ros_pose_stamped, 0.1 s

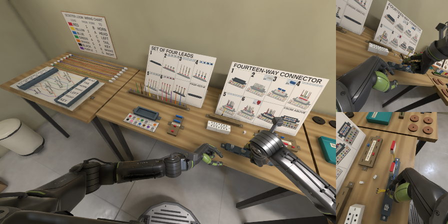R 415 -331 854, 57 18 -80, -35 -83 -43, 0, tips 16 37 124, 16 54 125, 7 44 68, -10 41 60, -21 40 54. L 350 -192 856, -16 -91 -37, -99 17 0, 7, tips 15 -31 124, 15 -63 125, 7 -43 74, -10 -41 65, -21 -39 60. Base. Head 6 49. Camera 100 6 1426, 66 7 -75, 10 -99 0
right_pose: {position: {x: 0.4148, y: -0.3306, z: 0.8543}, orientation: {x: -0.919, y: 0.240, z: -0.266, w: 0.166}}
right_gripper: {position: 0.0000}
right_thumb: {thumb_x: 0.0156, thumb_y: 0.0367, thumb_z: 0.1242}
right_index: {index_x: 0.0163, index_y: 0.0545, index_z: 0.1248}
right_middle: {middle_x: 0.0066, middle_y: 0.0440, middle_z: 0.0676}
right_ring: {ring_x: -0.0095, ring_y: 0.0410, ring_z: 0.0603}
right_little: {little_x: -0.0211, little_y: 0.0402, little_z: 0.0543}
left_pose: {position: {x: 0.3503, y: -0.1923, z: 0.8562}, orientation: {x: 0.534, y: -0.634, z: 0.360, w: 0.429}}
left_gripper: {position: 0.0069}
left_thumb: {thumb_x: 0.0148, thumb_y: -0.0310, thumb_z: 0.1244}
left_index: {index_x: 0.0155, index_y: -0.0627, index_z: 0.1255}
left_middle: {middle_x: 0.0066, middle_y: -0.0432, middle_z: 0.0741}
left_ring: {ring_x: -0.0097, ring_y: -0.0407, ring_z: 0.0655}
left_little: {little_x: -0.0215, little_y: -0.0388, little_z: 0.0596}
base: {forward: 0.0000, left: 0.0000, turn_left: 0.000}
head: {pan: 0.104, tilt: 0.850}

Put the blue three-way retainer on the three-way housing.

right_pose: {position: {x: 0.4136, y: -0.3307, z: 0.8549}, orientation: {x: -0.919, y: 0.241, z: -0.266, w: 0.166}}
right_thumb: {thumb_x: 0.0168, thumb_y: 0.0408, thumb_z: 0.1231}
right_index: {index_x: 0.0163, index_y: 0.0521, index_z: 0.1240}
right_middle: {middle_x: 0.0065, middle_y: 0.0443, middle_z: 0.0670}
right_ring: {ring_x: -0.0096, ring_y: 0.0409, ring_z: 0.0604}
right_little: {little_x: -0.0207, little_y: 0.0403, little_z: 0.0544}
left_pose: {position: {x: 0.3504, y: -0.1924, z: 0.8562}, orientation: {x: 0.534, y: -0.634, z: 0.360, w: 0.429}}
left_thumb: {thumb_x: 0.0155, thumb_y: -0.0310, thumb_z: 0.1242}
left_index: {index_x: 0.0153, index_y: -0.0626, index_z: 0.1255}
left_middle: {middle_x: 0.0061, middle_y: -0.0432, middle_z: 0.0739}
left_ring: {ring_x: -0.0097, ring_y: -0.0407, ring_z: 0.0651}
left_little: {little_x: -0.0213, little_y: -0.0388, little_z: 0.0597}
base: {forward: 0.0000, left: -0.0002, turn_left: 0.000}
